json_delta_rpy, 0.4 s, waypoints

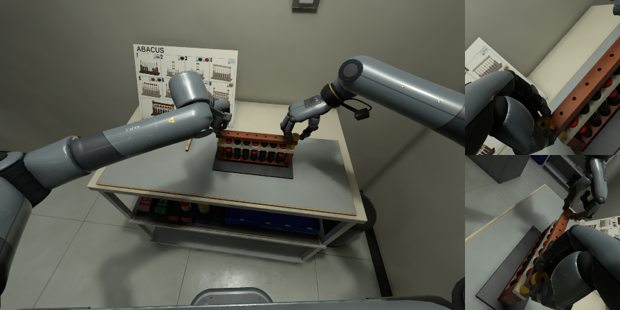R 550 -209 179, 1 -1 -100, 9 100 -1, 17, tips 17 30 123, 25 62 124, 6 64 125, -13 41 59. L 589 25 180, 0 1 -100, -91 41 0, 17, tips 18 -30 123, 25 -63 124, 6 -64 124, -13 -40 61. Camera 125 -2 635, 62 -2 -79, -3 -100 0

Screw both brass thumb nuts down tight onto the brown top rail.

{"right": {"position": {"x": 1.2, "y": 0.8, "z": 0.8}, "rotation": {"roll": 0.4, "pitch": -0.2, "yaw": -39.0}, "grip": 0.02, "thumb": {"thumb_x": 1.6, "thumb_y": 12.7, "thumb_z": -3.8}, "index": {"index_x": -1.0, "index_y": -7.7, "index_z": -2.6}, "middle": {"middle_x": 0.0, "middle_y": -7.7, "middle_z": -3.0}, "ring": {"ring_x": 0.1, "ring_y": 0.7, "ring_z": -1.3}}, "left": {"position": {"x": 0.7, "y": 2.9, "z": 0.8}, "rotation": {"roll": -0.1, "pitch": 0.1, "yaw": -38.9}, "grip": 0.02, "thumb": {"thumb_x": 0.0, "thumb_y": -12.6, "thumb_z": -3.8}, "index": {"index_x": -1.0, "index_y": 6.9, "index_z": -1.9}, "middle": {"middle_x": 0.0, "middle_y": 7.1, "middle_z": -2.0}, "ring": {"ring_x": 0.0, "ring_y": -1.0, "ring_z": -2.9}}}
